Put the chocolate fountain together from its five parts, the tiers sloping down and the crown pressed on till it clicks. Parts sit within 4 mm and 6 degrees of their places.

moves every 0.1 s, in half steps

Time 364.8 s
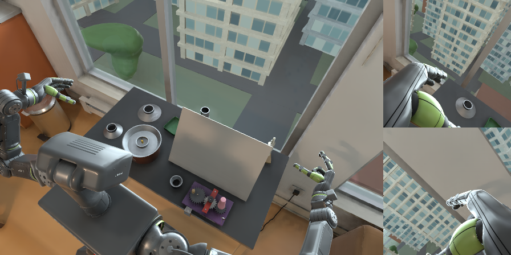C554 R613709367461515591591494540096t515488623i523606624m506606625r490540569l479539564e564681260 L382674422575560528537498407096t515512623i521394624m504394625r487393622l472396602e327714364

R497512510t500512501i501485501m500488500 L487500486500508500500t500489501i500512501m500512500r500512500l500509505
R492526520501498502500t500512501i500486501m500488500 L480506473499516498500t500492501i500513501m500512500r500512500l500508504
R487540530501496504500t500513500i500489500m500488500 L502532480501522497500t500494500i500504500m500505500r500505500l501506503
R487548536501494504500t500512500i500489500m500488500 L530558496501528497500t500497500i500499500r500504500
R486552539501494504500t500513500i500490500m500488500 L555570513499532498500t500490501i500504500m500502500
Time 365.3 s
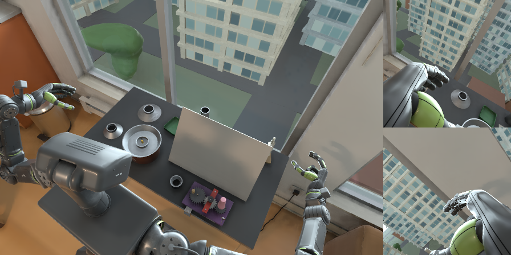C554 R611717373458513590590496543067t515505624i524586626m506589625r490540566l479539559e565684267 L383681418579559516521498402081t515501624i521405626m504405625r488405622l472405607e331722360

R486554541501496504500t500506500i500496500m500495500 L569572523499532498500t500497500i500503500m500503500
R484554541501496504500t500504500i500497500m500495500 L575574529501532497500t500490501i500505501m500504500l500501500
R482552540501496504500t500502500m500498500 L576572531501532497500t500502500i500499500m500501500
R483550537501496504500t500512499i499493499m500493499r500500498l500500498 L577568533501530497500
R483546537501496504500t500504500i500497500m500497500r499500500l500499500 L579568534501528497500t500505499
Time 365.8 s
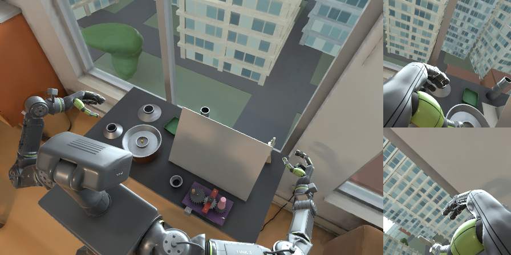C554 R607731383454511588588498547049t515515624i524578625m506580625r490540565l479539559e566693280 L403701424581558491490498400072t515496625i521409626m504408625r488408622l473407607e336729359

R484540535501496504500t500499500i500501500m500499500r500500501l500500501 L580566536501526497500
R485534530m500502500 L582566536501526497500
R487528523501498502500 L582564537501524497500
R489520518501498502500 L582562537499522498500
R492508509 L582558536500520500500
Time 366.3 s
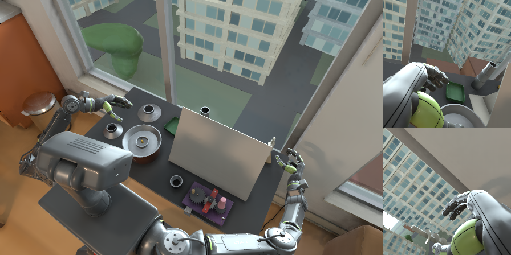C554 R603740391451509587587500550050t515514624i524579625m506579625r490540566l478539560e564699290 L426719434578556471466498406075t515498624i521408626m504408625r488408622l473407607e340729370

L582558537502518499500
R499498498 L582558537502516499500
L584556537501516497500
L587554538501514497500
L588552540502512499500
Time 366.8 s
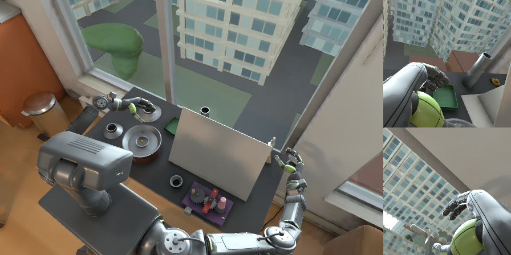C554 R603740392451509587587500549050t515514624i524579625m506579625r490540566l478539560e564700290 L447733442573554459451499413075t515498624i521408626m504408625r488408622l473407607e357733386

L589550539503510501500
L589546539503510501500
L591544539500508500500
L591540539500506500500
L591534537502506499500
